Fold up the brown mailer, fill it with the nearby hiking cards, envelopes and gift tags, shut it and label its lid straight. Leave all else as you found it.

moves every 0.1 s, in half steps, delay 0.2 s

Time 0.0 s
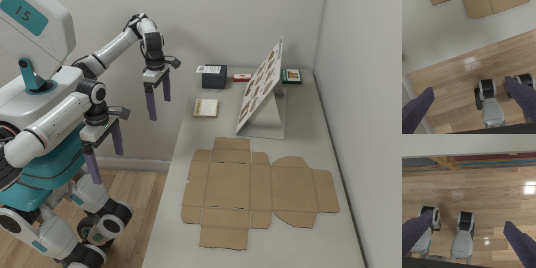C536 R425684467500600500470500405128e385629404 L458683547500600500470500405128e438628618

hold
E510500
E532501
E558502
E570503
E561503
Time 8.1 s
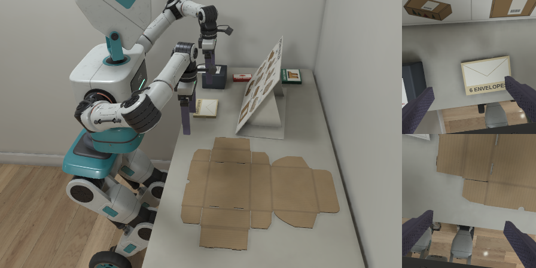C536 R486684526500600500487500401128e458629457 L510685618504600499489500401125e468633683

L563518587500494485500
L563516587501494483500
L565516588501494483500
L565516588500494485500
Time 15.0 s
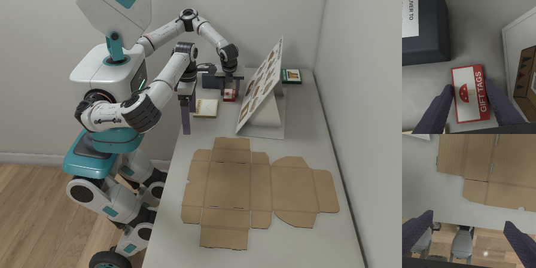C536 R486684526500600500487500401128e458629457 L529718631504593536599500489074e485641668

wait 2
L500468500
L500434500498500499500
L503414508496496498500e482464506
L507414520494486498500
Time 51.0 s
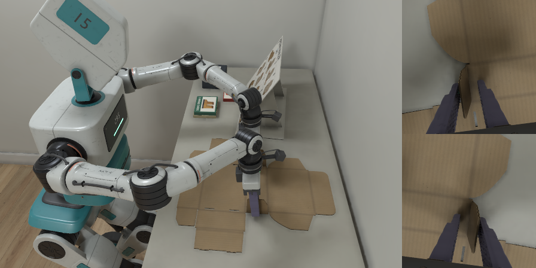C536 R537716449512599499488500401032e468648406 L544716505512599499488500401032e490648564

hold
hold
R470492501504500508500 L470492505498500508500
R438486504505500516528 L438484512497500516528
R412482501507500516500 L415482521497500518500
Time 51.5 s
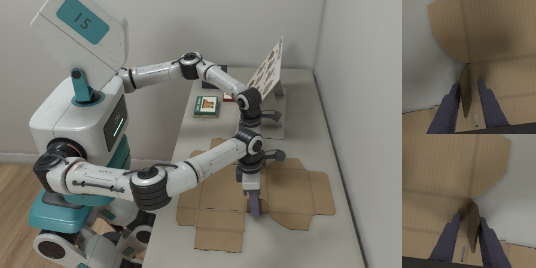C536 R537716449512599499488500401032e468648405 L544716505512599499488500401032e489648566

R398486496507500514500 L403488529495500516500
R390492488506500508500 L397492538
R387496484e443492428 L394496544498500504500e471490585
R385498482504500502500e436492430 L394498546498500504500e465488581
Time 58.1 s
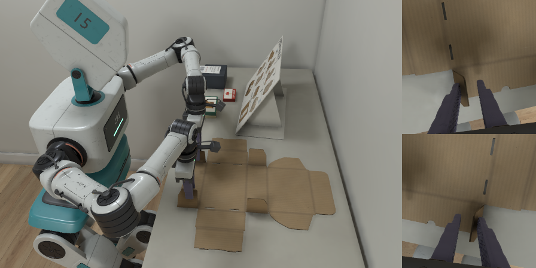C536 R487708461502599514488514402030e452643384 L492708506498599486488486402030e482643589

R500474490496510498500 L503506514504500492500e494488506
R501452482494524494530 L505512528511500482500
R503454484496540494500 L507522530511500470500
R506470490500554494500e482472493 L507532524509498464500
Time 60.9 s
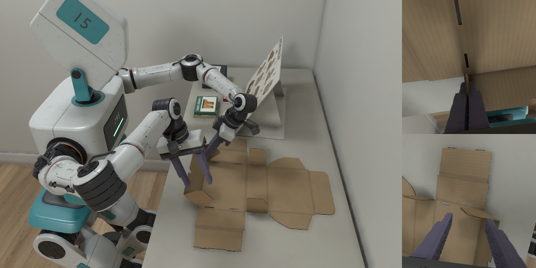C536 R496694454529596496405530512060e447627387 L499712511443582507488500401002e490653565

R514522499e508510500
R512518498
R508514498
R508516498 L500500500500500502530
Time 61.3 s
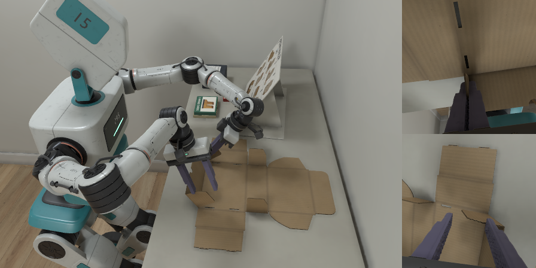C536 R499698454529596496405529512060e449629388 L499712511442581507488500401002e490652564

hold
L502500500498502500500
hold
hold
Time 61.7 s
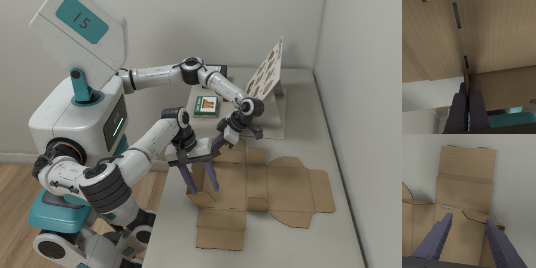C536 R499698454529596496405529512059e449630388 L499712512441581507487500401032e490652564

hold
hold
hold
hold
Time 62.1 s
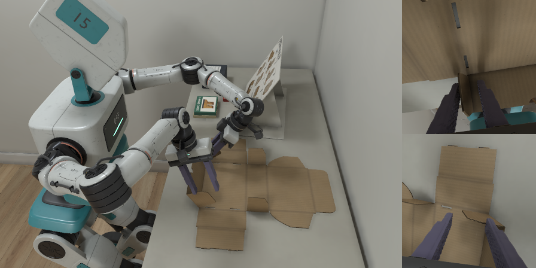C536 R499698454528596496405529512059e449630388 L499712512442581507487500401032e490652564

hold
L504502500
hold
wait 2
L528498495498500488500
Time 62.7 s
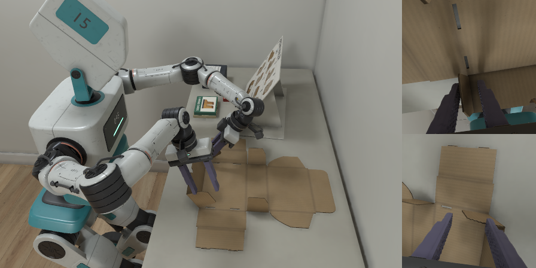C536 R499698454529596496405529512059e449630388 L499712512442581507487500401032e490652564

L556498492497500474500
R508514498 L582502489495500464500
R514514497 L599508488496500456500
R520514497500500496500 L611514488494500450500
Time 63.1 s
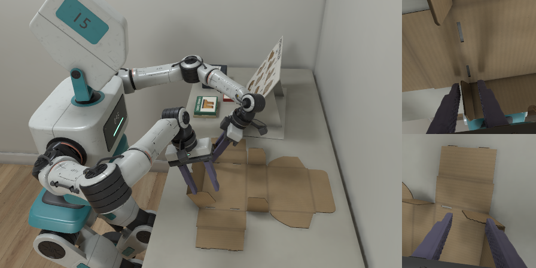C536 R500698454529596496405529512059e449630388 L510712510456590505487500401032e490649562

R522512497500500494500 L613518486494500450500
R522514497 L603516488495500462500e501492484
R524514495498500496500 L591512487497500476500e501500464
R524516495498500494500 L572508489499500486500
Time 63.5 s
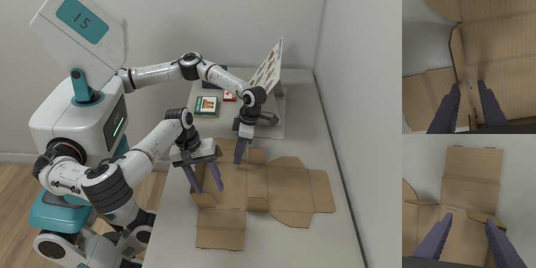C536 R504698453530595497406531512059e450630388 L533715508488599502487500401032e490647560

R522516495 L554508492498500492500
R516516495500500496500 L530506495
R514516497
hold
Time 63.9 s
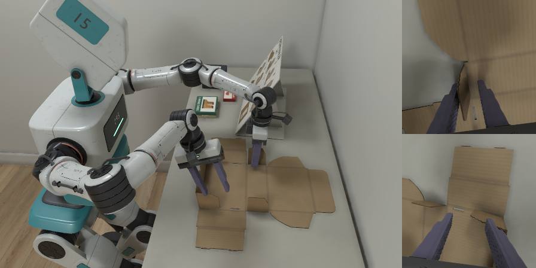C536 R508699453533594496406533512059e451631389 L545716506494600501487500401032e490649552

R502512498498500498500
hold
hold
L500500502500498500468
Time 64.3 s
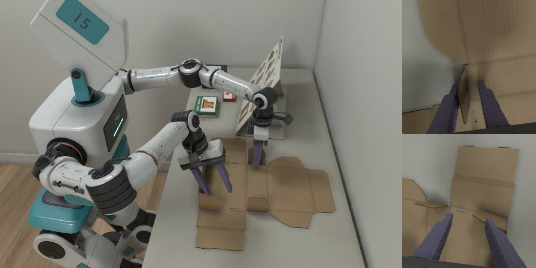C536 R510699453534594496407534512059e451631389 L545716506495600501487500401032e490649552

R498512498500500500519 L500500504500498498500
R502510498 L500498504498498490500
R506508500500498500528 L498496502499498480500
R508506500 L498494502497500472500
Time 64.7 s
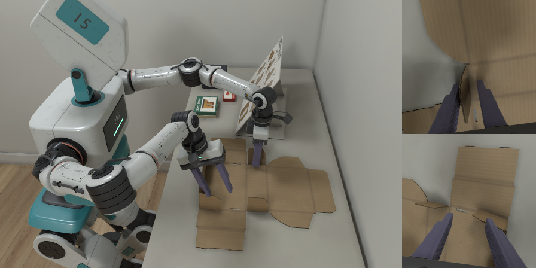C536 R511699452535594496407535512070e451632389 L545716506500600500489500401003e490648556

R502514500498498502515 L496492502497500468500
R506516498 L496492502495500464500
R506518498500500500510 L496492502495502460500
R508516498 L494494502496502458500
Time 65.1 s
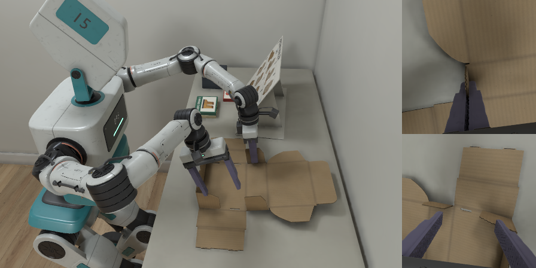C536 R512697453534594496407534511094e452631390 L543714507522597498489500401002e487642570

R508518498498502500510 L494494502496502456500
R508514498 L492494504496502456500
R508516498 L492496504496502456500
R510514498500500496500 L492498504496500456500
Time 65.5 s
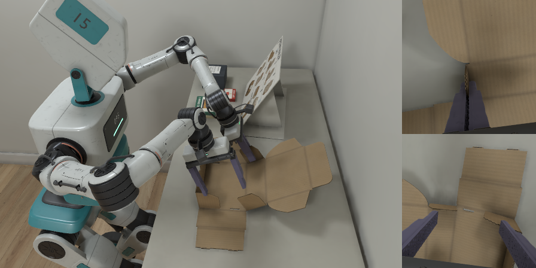C536 R514697452532595496406533511111e453631391 L541712507553584494489500401002e484637580

R510512498 L492498504498500458500
L494500502497500464500
R502512498500500498500 L494502502497500466500
R502518498502500508500 L496502502497502470500
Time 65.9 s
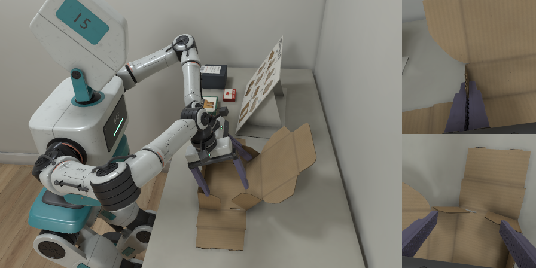C536 R516697452533594496406533511112e453632391 L539711507577563491489500401002e484639582

R502524498501500518500 L498502500499500478500
R502528498501500524500 L500502500500500488500
R502528498501500524500
R502528498501500522500
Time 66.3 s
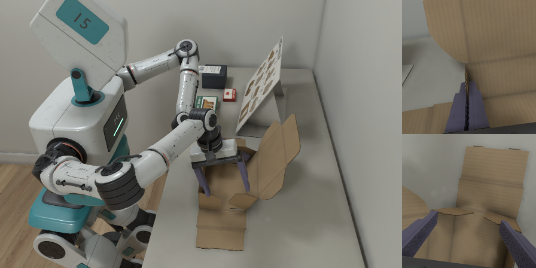C536 R516699452521598498403521511112e456633394 L538711507587549490488500401002e485643580

R502528498501500520500 L504504500502500500530
R500522498502500512500
hold
L502504500500500498500
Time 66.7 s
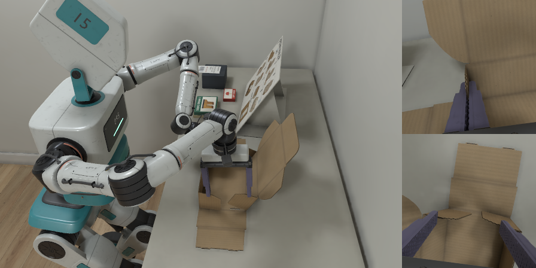C536 R517701452506600500401506512113e460636398 L538711507587549489488500401002e485643580

R496516500 L502500498
hold
hold
hold
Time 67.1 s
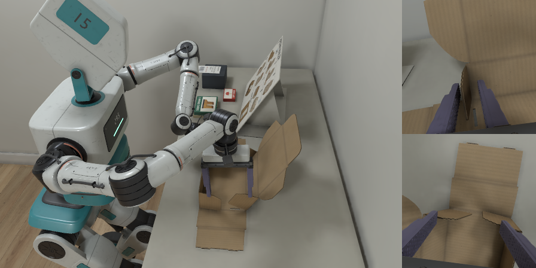C536 R517701452507600500401507512113e460636398 L538711507587548489488500401032e485643580

R496516500500500502496 L488502502502500512500
R496516500500500502488 L474502503503500526500
R492516500e498498498 L468504505505500534500
R490516500500500502488 L468510505507500538500
R488516500 L466512505505500540500
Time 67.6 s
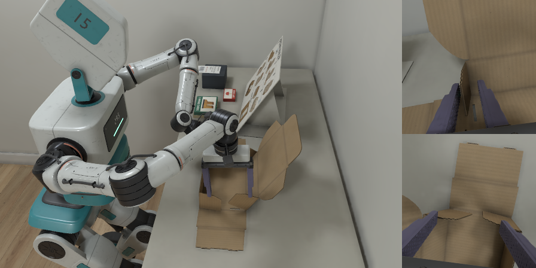C536 R517701452508600500401507512101e460635398 L534711508580559490488500401032e484639583

R488516500498500502487 L464514503505500540500
R486516499 L466518503504500542500
R486514499500500504487 L468518503505500540500
R484514501 L470516503505498536500e500494494
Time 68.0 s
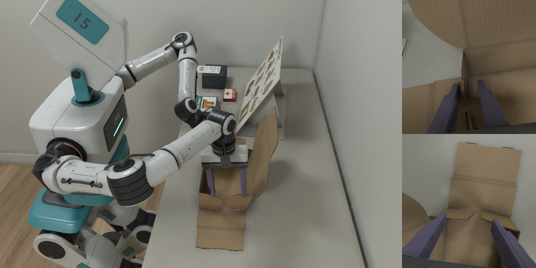C536 R516702452509600499401509512077e459635397 L526714509559580493488500401032e482636584

R488512500500500504491 L476514503505500530500
R486514501500498506500 L488508502501500518500
R490514500500500508500 L496504502500500506468
R488514500502500510500
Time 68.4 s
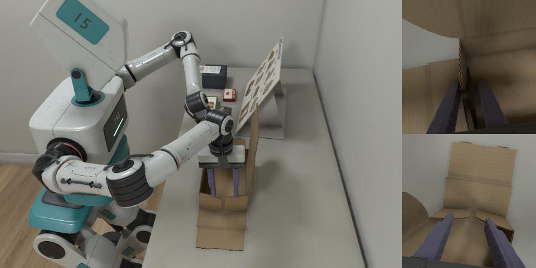C536 R513702452506600499401506512055e459635397 L521717509537593495488500401032e482636584

R488514502502500510500
R490514502500500508500
R492516500
hold
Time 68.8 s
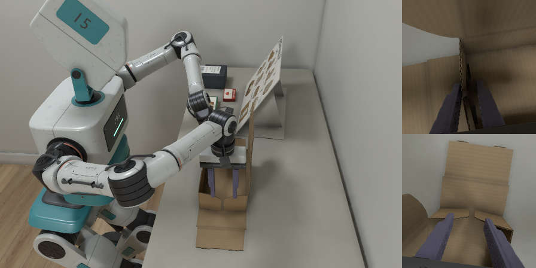C536 R512702453501600500401501512055e460636398 L521717509537593495488500401005e482636584

hold
hold
hold
R492516500500500504489
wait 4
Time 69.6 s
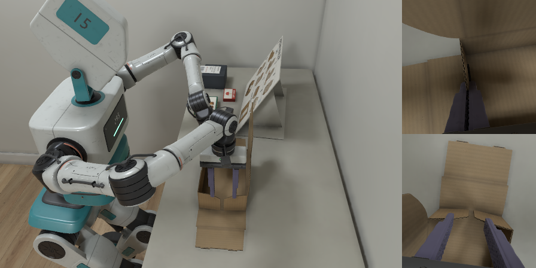C536 R512702453501600500401500512046e460636398 L520717509537593496488500401002e482636584

hold
R494498494500498494500
R490468490501498480500
R491448468503498468460 L500500498498500500500
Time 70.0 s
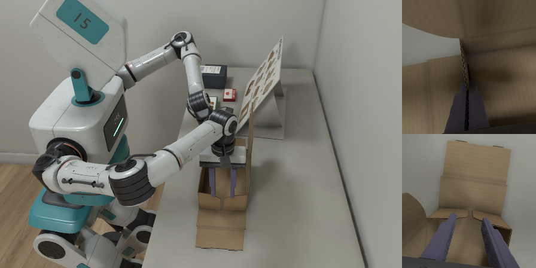C536 R512702452502600500401502511044e459635397 L521717509537593496488500401002e482636584

R498448436505498464460 L500500500494500500500
R505464404507498468460 L500500500490500502500
R510476386507498472500e403528412 L500500500486500501500
R510484380505496472466e399538422 L500500500484500501500
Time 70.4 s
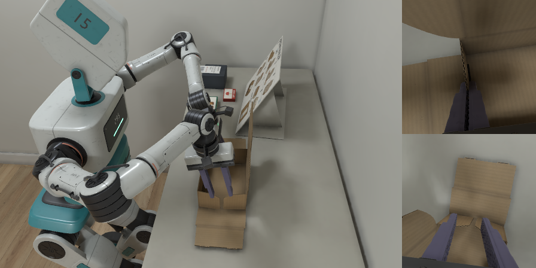C536 R511692436529595505405529510023e444635380 L521717509537593491488495401002e481636586

R510490384505496472500e400546434 L500500500484500501500
R513508408505498474500 L500500500484500501500
R514536446507496480500 L500500500484500501500
R515562483507494484500 L502502502486500501500
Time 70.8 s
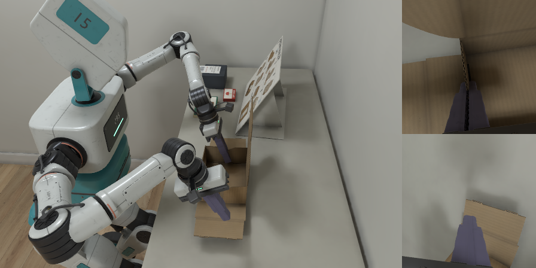C536 R514691415546588509411546510000e423644366 L520717509536592481488485402002e479639593

R516576509509494484500 L502502502488500502500
R513578520508494486500
R511570518508496490500 L500502500496500500500
R508548512506496492500
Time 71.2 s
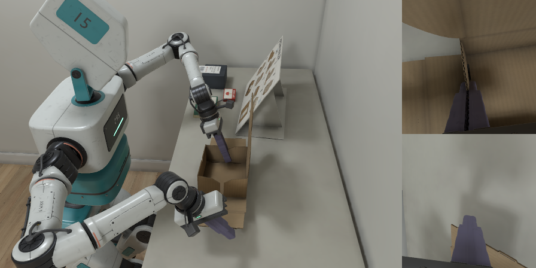C536 R517706415555581517417555509000e417653363 L521717510535590474489477403002e477642598

R504522506502498496500
hold
hold
hold
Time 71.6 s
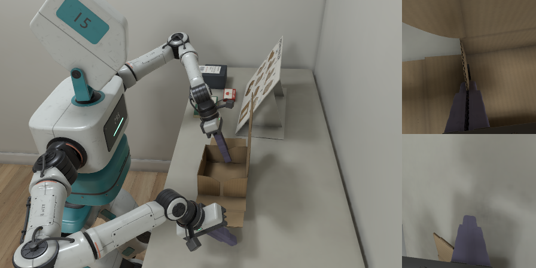C536 R518712417558579520419557509000e416655362 L521717510535590474488476404002e477642598

R501498516
R503496532
R503490534
R503484534
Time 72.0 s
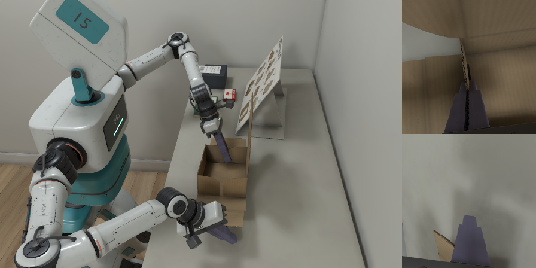C536 R518712420558579520419557509000e418655363 L521717510535590474489477403002e477642598

R501484536e526482511 L500502498500500500500
R496488546500500500524 L500502498504500500500
R490490554498500500500 L500502496508500498500
R486490556496504500540 L500502494512500498500
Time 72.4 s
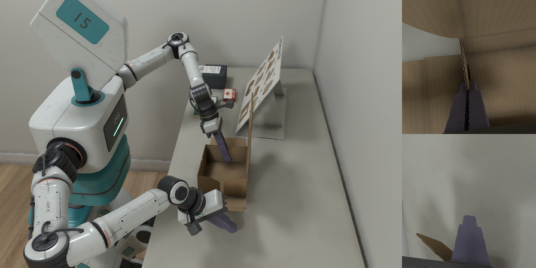C536 R518708429558579520418557509000e423652365 L521717510535591477488480403002e477641597

R490484552492506500540 L500502494514498499500
R494476548488508502540 L500502496516498499500
R500474544484510501540 L500502498518500499500
R502474542482510501525 L500504500518500499500
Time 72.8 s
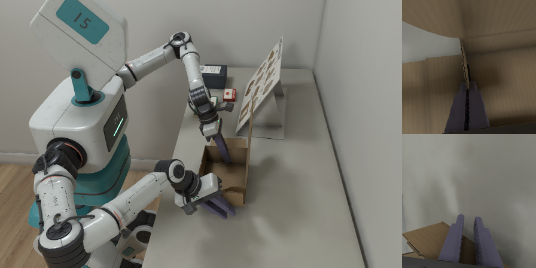C536 R516704440558581512418557509049e432647369 L521717509537592488488491401002e480638590

R506476542476502501500e566452558 L500504500514500499500
R509486540470490501496e560452562 L500506500508500500500
R507494536458464502500
R503500532446440504487
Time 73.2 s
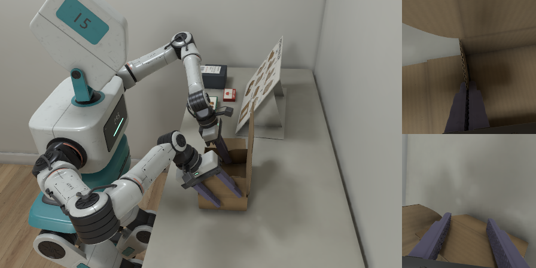C536 R517700449557582497418557494064e446637381 L521717509538593496489500401002e482636583

R499506526442426504500
R495512524444420508491
R495518520447416518500
R495524518451414528500e511488520 L500506500
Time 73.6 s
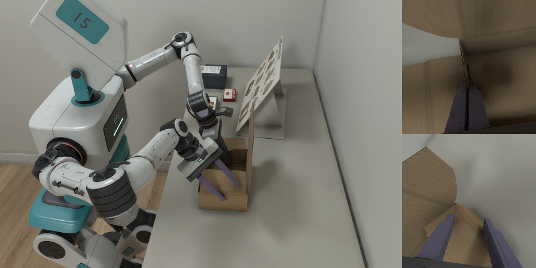C536 R517700454557582493437537432046e452632389 L521717509538593496489500401002e482636584

R496534512459420535500
R494542508465430539500
R496546502475454539500
R498548498483476537494
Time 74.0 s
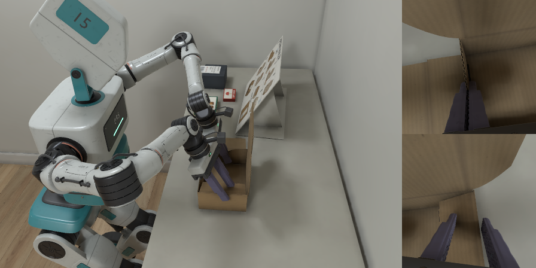C536 R516707457537593494480501402046e456631395 L521717509538593496489500401002e482636584

R500542492489492530500
R500532490491500518500
R498518490496502508500
R498510492
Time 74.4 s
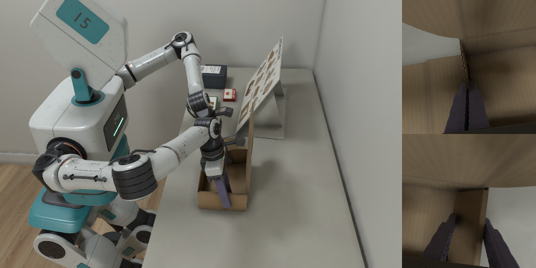C536 R516714456520597488487491401046e462635402 L521717509538593496489500401002e482636584

R496506490502500500468
R498504490
R498504490504498500500
R498504492504498500500
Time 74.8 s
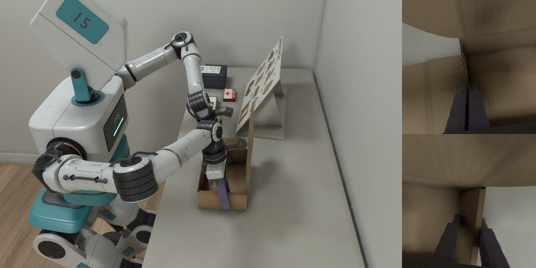C536 R516714454520598491487493401020e461636399 L521717509538593495489499401002e482636584

R500502496504498500500
R500500496506500500500
R500500496504500500497
R500500498500500500505
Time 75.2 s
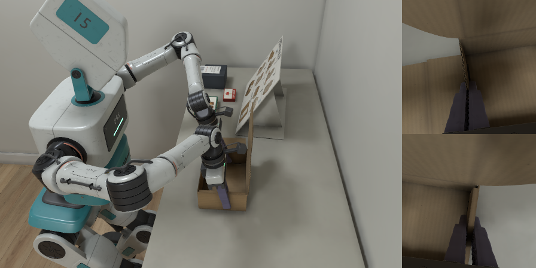C536 R516715453521598498489500401009e458638394 L520717509538593495489500401002e482636584

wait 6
R500508498
R500514500
R500520498
R500526498
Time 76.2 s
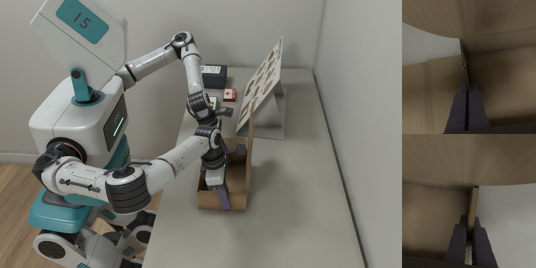C536 R516715453521598498489500401009e458638394 L520717509538593496489500401002e482636584

hold
hold
R500512500 L500506500500500500522
R500504500 L500502500
R500502500 L494480504500500504500
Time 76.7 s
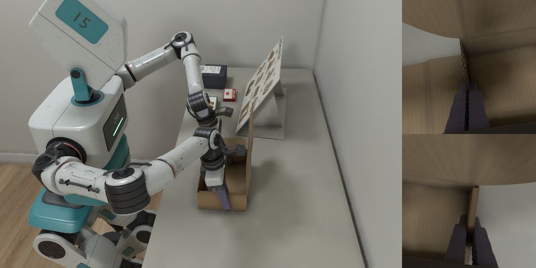C536 R516715453522598498489500401009e458638394 L520717509538593496489500401002e482636584

L490454506500498506500
L496424510496490506500e479466515
L499412518490478510476e475466523
L509420536478460509500e470482543
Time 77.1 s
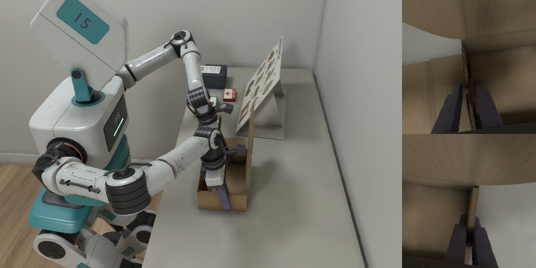C536 R516715453521598498489500401009e458638394 L519710510535594496490499400024e480632586

L518440555468440509500e464496565
R500502500504500502500 L521464573462426507500
R500502498508500500500 L523478585460418505500
R500502498512500500500 L525484593458414502500
